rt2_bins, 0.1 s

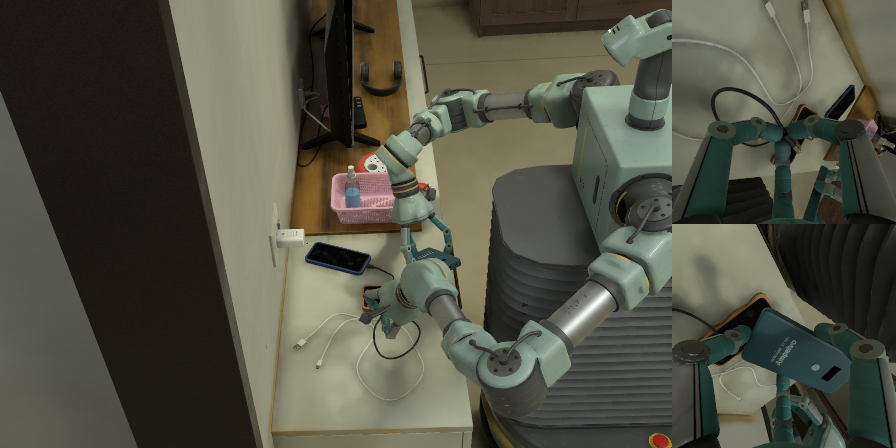R 415 -80 121, -24 39 -89, -42 79 45, 76, tips 0 -49 146, 43 22 148, -36 19 148. L 512 82 103, 35 -45 -83, 81 -31 51, 6, tips 0 13 133, 8 -6 132, -8 -7 132. Base. Camera 507 1217 1280, 6 -77 -63, -100 -2 -7

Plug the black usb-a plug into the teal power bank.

0 128 130 128 127 135 116 145 128 128 128 128 128 128 128 128 128 130 127 129 129 121 121 255 128 128 128 128 128 128 128 128 128 128 128 128
